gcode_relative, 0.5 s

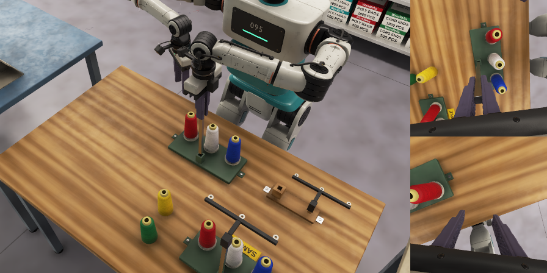R 300 -200 158, 0 0 -100, -44 -90 0, 60. L 453 21 270, 0 1 -100, -100 -6 0, 12. Base. Camera 1116 529 1144, -52 -38 -76, -62 78 3

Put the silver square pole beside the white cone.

T2 G91 G1 X0.0 Y-0.3 Z-11.1 A0.0 B0.0 C0.0 S0.4
